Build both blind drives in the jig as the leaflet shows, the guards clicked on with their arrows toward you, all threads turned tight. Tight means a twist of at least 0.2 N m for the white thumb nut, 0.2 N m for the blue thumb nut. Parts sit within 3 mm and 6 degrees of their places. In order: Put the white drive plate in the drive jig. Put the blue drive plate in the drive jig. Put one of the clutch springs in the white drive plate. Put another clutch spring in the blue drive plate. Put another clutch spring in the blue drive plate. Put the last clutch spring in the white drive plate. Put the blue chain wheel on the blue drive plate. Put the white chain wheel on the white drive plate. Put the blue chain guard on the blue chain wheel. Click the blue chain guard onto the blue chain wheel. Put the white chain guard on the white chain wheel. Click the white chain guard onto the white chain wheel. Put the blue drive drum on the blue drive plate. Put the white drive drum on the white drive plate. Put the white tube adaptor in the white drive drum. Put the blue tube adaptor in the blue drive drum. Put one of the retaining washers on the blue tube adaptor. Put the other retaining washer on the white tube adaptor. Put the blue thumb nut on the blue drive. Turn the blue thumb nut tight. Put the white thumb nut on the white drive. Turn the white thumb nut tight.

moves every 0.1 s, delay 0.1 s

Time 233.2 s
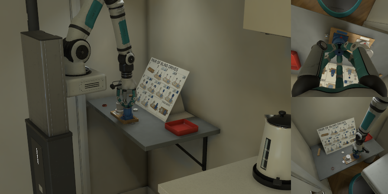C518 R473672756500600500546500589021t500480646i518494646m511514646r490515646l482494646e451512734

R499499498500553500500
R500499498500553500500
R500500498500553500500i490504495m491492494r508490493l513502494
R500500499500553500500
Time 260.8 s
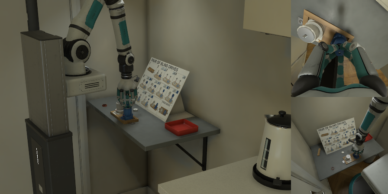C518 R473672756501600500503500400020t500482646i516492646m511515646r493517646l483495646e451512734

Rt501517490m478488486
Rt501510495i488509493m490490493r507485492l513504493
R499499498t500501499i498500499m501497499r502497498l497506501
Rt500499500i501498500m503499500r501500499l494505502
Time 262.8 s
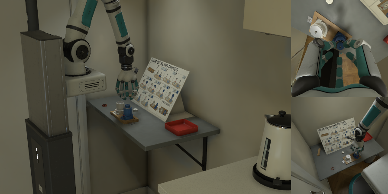C518 R475662763501600500533500406042t500471646i528491646m517524646r483523646l473491646e443507729

R510521538499455501500
R510524538500455500500
R509525536501455500500
R509525536501455500500
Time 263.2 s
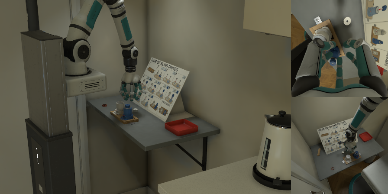C518 R479671778500600499580499440042t500471646i528491646m517524646r483523646l473491646e451517743

R509526535501456500500
R508525531501461500500
R505519520501474500500
R502512509501487500500
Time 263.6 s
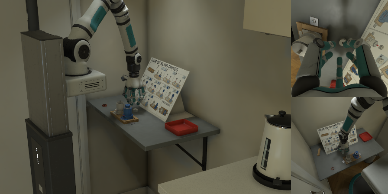C518 R482681791500600500599500490042t500471646i528491646m517524646r483523646l473491646e455527754

R501506502501495500500
R500502500
R500500500
R500499499500500500500
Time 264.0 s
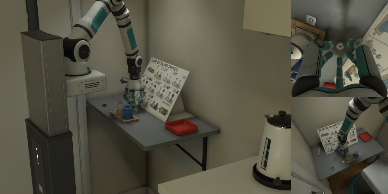C518 R482683792500600500600500494042t500471646i528491646m517524646r483523646l473491646e456529755

R500499499
hold
hold
R500499499500490500500
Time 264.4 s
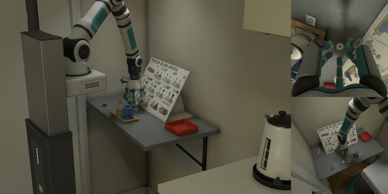C518 R482683792500600500600500494042t500471646i528491646m517524646r483523646l473491646e456529755

R500499499500479500500
R500499499500469500500
R500499498501462500500
R500499498501459500500
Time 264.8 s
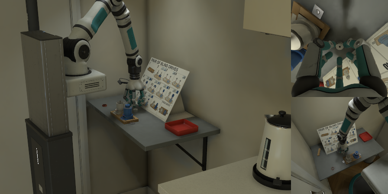C518 R482683792500600500593500536042t500471646i528491646m517524646r483523646l473491646e456529755

R500499499500460500500
R500499499500467500500
R500500499500477500500
R500505499500488500500
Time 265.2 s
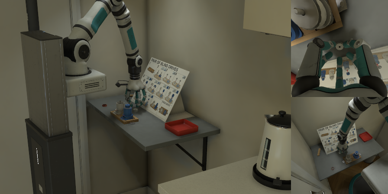C518 R483684792500600500566500575042t500471646i528491646m517524646r483523646l473491646e456529755

R499511499
R499515499
R500515498
R500512498
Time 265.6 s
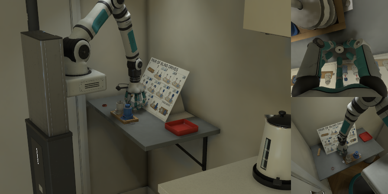C518 R482689792500600500563500577042t500471646i528491646m517524646r483523646l473491646e458534758

R500507499
R499503499
hold
hold
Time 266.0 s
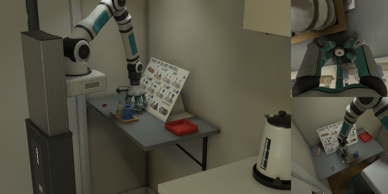C518 R482692792500600500563500577042t500471646i528491646m517524646r483523646l473491646e459535759

R500499499
Rt500501500i499500500m500499500r500499500l501501500
Rt500505500i496501500m498496500r502497500l504502500
hold
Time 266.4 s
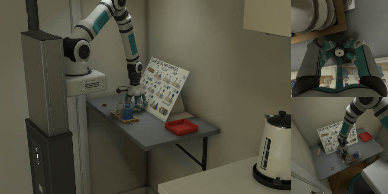C518 R482692792500600500563500577038t500473647i526492646m516522646r484522646l474492646e459535759

Rt500505500i496501500r503497500l504501500
Rt500505500i496501500m498497500r503496500l505501500
Rt500505500i496501500m498497500
Rt500505500i496502500m498497500r502496500l505501500
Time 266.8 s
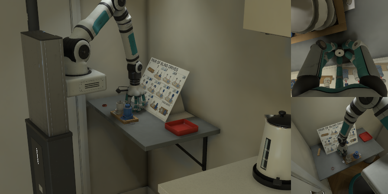C518 R482692792500600500563500577029t500479647i522493647m514519646r487518646l479493647e459535759

Rt500505500i496502500m498496500r503496500l505502500
Rt500505500i495502500m498497500r503496500l505502500
Rt500499500i495501500m497496500r500500499l505502500
Rt500502499i499500499m499499499r501498499l502501499
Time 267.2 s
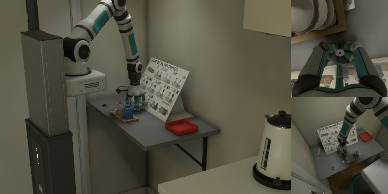C518 R482692792500600500563500577024t500481647i519494647m513517647r488517647l482494648e459535759

Rt500505497i495501497m496495497r504494496l506502496
Rt500509496i491503495m494492495r507490495l510503494
Rt500510495i488504493m492490493r508488493l513504492
R500498499r508489494l512504494
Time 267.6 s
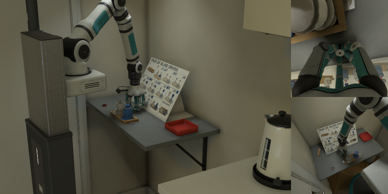C518 R482692792500600500563500577022t500482647i518494646m512516646r489516646l483494646e459535759

R500492499
R500483498500499500500
R498471497500493500500i490503495
R496462496500486500500t500506497i493502497m495494497r506493496l509503496
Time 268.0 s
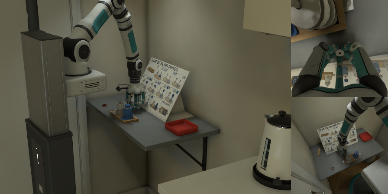C518 R482683792500600500558500582022t500482646i518495646m512516646r488516647l483494647e457530756

R493467494500474500500
R491478493500463500500t500507497i492502496m494493496r507492495l510503495
R491486492500457500500t500508496i490503495m493491495r507490494l511503494
R491490492500457500500t500509496i489503494m492490494r508489493l512504493
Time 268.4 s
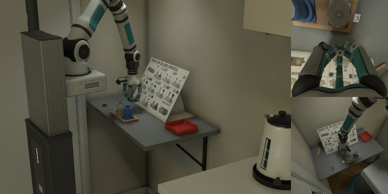C518 R479675790500600500515500599022t500482647i518495646m512517646r489516647l483494647e451522750

R490492491500457500500
R490492492500457500500
R490492491500457500500
R490492492500457500500
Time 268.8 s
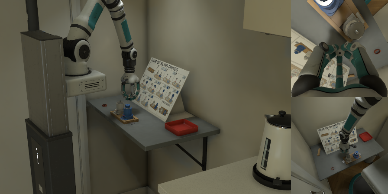C518 R475671787500600500453500589022t500483647i518495646m512516646r489516647l483495646e448518747

R490493491500457500500
R490493492500457500500
R490493491500457501500
R490492491500456501500
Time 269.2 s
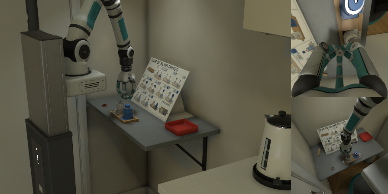C518 R470669783500600500410500543022t500483647i518495646m512516646r489516647l483495646e445515744

R490492491500456500500
R490492492500457500500
R490493492500457500500
R490493492500457500500
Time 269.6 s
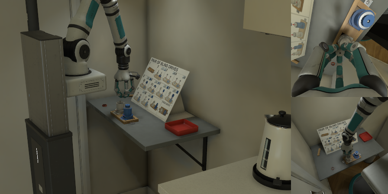C518 R466666780500600500402500480022t500483647i518495646m512516646r489516647l483495646e442512741

R490494491500457500500
R490496491500459500500
R493500493500469500500
R496503496500480500500
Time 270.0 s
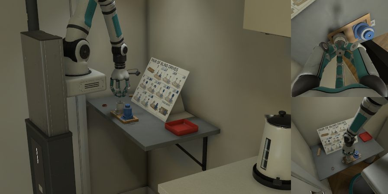C518 R462664777500600499428500431022t500483647i518495646m512516646r489516647l483495646e440510739

R498503498500490500500
R499502498500495500500
R499500498
hold
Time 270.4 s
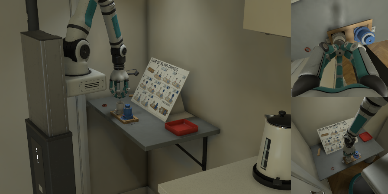C518 R462666777500600499436500423022t500483647i518495646m512516646r489516647l483495646e440511740

hold
hold
hold
hold
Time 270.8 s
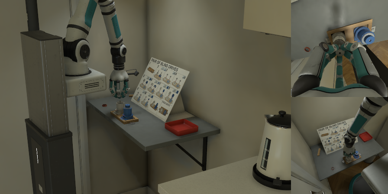C518 R462666777500600499435500424022t500483647i518495646m512516646r489516647l483495646e440511740

hold
R500505500
R500510500t500509495m492490493r509490493l512503493
R500511500
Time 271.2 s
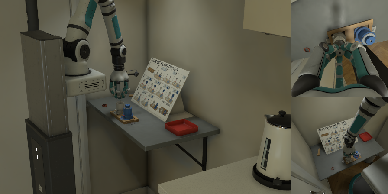C518 R462668777500600499435499424022t500483647i518495646m512516646r489516646l483495646e441512742

R500508499
R500507499
R500506498
R500504499
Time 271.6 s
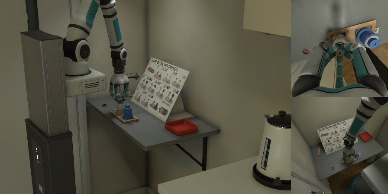C518 R462672777500600499435499424022t500483646i518495646m512516646r489516646l483494646e443514745

hold
hold
R500500499501522500500
R500500499501543500500
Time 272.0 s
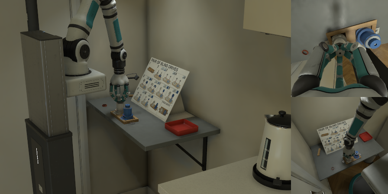C518 R462672778500600500427500432022t500483646i518494646m513516646r490516646l484495646e443514745

R500500499500552500500
R500500499500554500500i489504495m490491494r507490495l511502495
R500501499500554500500
R500501499500554500500
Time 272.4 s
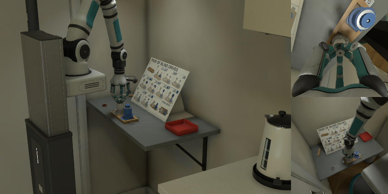C518 R462672777500600500401500511022t500483646i518494646m513516646r489516647l483495646e443514745

R499500499500554500500
R499501500500554499500
R499501500500553499500
R500501499501553500500
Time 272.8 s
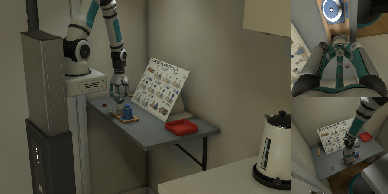C518 R462672777500600499430501572022t500482646i518494646m512516646r489516647l483494646e443514745

R500501499501554500500
R500501499500554500500
R500501500500554500500
R500501500500554500500
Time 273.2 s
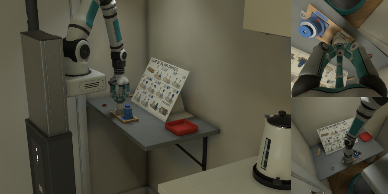C518 R462672777500600499501501600022t500482647i518494646m512516646r489515647l483494646e443514745

R500501500501553500500
R501501500501553500500
R501501500500554500500
R501501500500554500500
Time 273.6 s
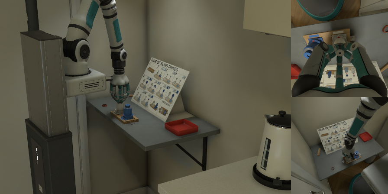C518 R462672777500600499571501570022t500482647i518494646m512516646r489515647l483494647e443514745

R500501500501554499500
R500501500501554499500
R501501500500554500500
R501501500500553500500
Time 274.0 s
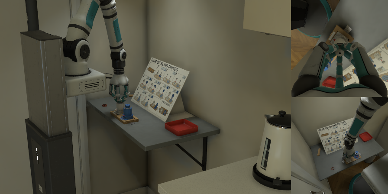C518 R462672777500600499600500499022t500482647i518494646m512516646r489515647l483494647e443514745

R501501499501553500500
R501501499501554500500
R501501499500554500500
R500501499500554500500
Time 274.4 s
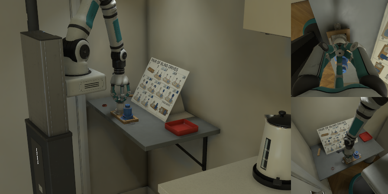C518 R462672778500600499564500423022t500482647i518494646m512516646r489515647l483494647e443514745

R500501499500554499500
R501501498500554499500
R500501498500553500500
R500501498501548500500
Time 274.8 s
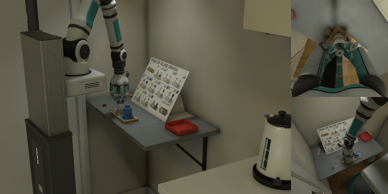C518 R462672778500600499501499400022t500482647i518494646m512516646r489516647l483494647e443514745

R500501498500530500500
R500501498500512500500
hold
Ri490505494r508490494l512503494
